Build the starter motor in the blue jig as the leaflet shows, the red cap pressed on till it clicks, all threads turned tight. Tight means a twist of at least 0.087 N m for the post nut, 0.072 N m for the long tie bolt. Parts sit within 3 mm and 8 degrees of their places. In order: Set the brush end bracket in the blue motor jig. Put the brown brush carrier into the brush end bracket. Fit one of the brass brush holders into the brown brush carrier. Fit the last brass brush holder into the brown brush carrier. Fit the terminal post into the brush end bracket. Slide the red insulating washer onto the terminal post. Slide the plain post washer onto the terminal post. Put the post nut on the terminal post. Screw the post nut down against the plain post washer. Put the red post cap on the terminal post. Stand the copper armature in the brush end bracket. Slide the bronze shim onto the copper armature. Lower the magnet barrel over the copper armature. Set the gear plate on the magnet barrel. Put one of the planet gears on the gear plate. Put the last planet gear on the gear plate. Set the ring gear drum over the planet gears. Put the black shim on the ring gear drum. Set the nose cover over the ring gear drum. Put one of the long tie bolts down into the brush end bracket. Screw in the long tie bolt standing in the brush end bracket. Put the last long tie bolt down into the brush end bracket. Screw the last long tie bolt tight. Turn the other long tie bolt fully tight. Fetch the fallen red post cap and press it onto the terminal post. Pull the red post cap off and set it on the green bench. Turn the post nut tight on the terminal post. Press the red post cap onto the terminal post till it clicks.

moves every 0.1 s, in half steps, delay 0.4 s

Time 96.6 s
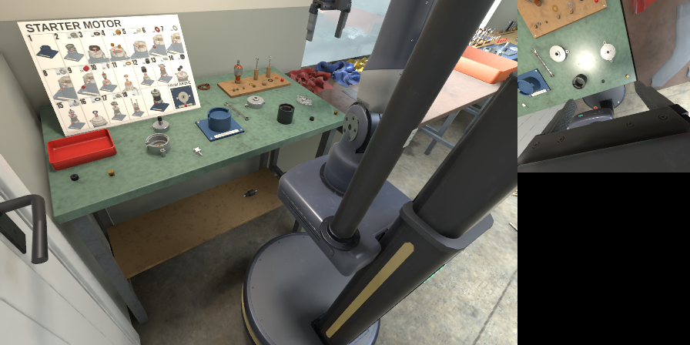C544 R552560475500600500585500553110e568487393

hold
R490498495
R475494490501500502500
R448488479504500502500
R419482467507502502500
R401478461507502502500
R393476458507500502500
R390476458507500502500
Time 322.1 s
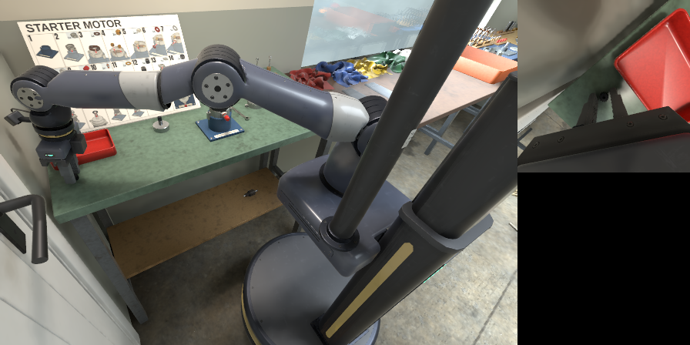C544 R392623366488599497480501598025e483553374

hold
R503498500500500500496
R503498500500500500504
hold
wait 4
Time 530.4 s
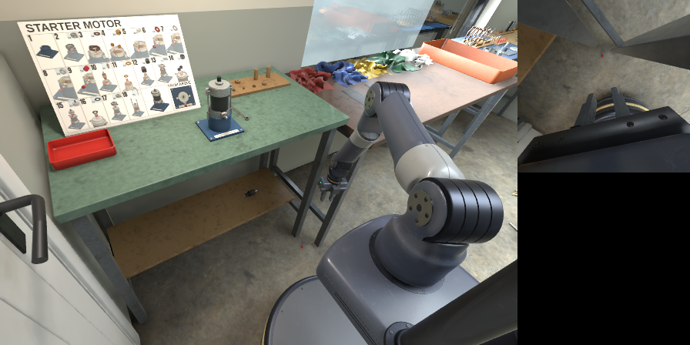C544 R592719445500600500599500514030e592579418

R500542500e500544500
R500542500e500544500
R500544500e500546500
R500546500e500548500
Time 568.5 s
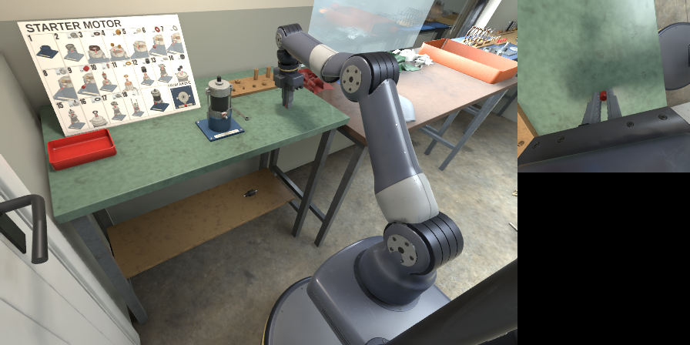C544 R532617464517599501559491420013e561551389

R522462489498428433500
R509458495497428432500
R496456498495430430500
R482458500494432429500
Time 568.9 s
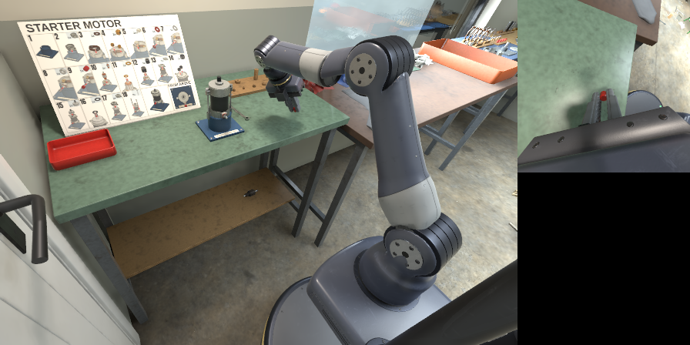C544 R539612453553581524582459460013e557541374

R470460499496434427500
R455464497496436425500
R444468493496438425500
R434474485497438423500
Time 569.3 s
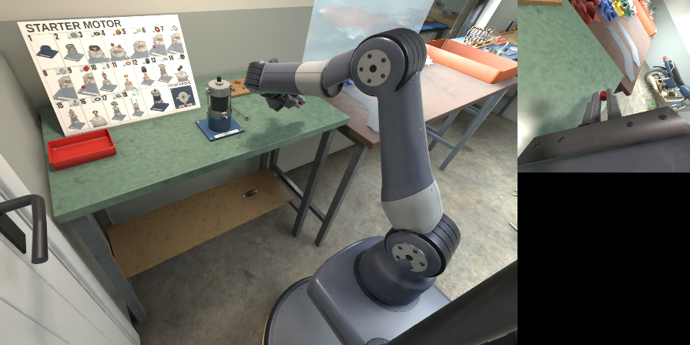C544 R541604452565550556559420503013e555536365

R427482476500440423500
R416490467502442419500
R411500458503444421500
R408510448506442418500
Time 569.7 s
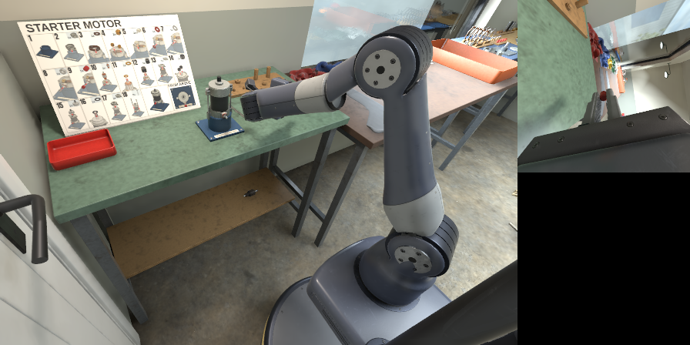C544 R531596451550519585499403522013e554533358

R410518438509444421500
R413526427514446424500
R418534420516446426500
R429542424515452434500
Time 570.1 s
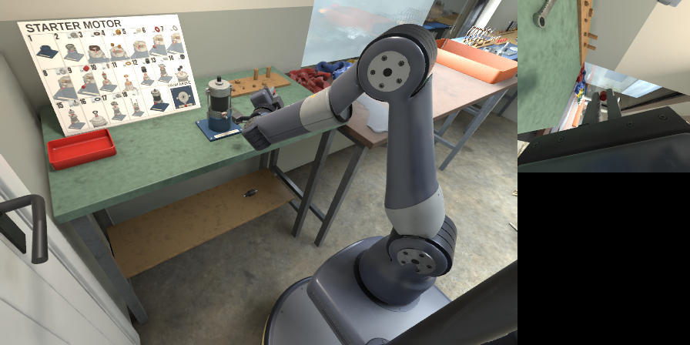C544 R513594444513499599437423507013e553532353

R444540438514460449500
R465532462510474468500
R484518485503488485500
R493508495500496494500
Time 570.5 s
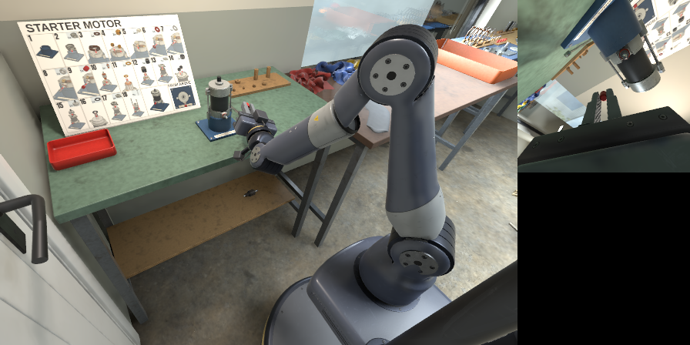C544 R494600428469495595409472469013e552532350

hold
hold
hold
hold
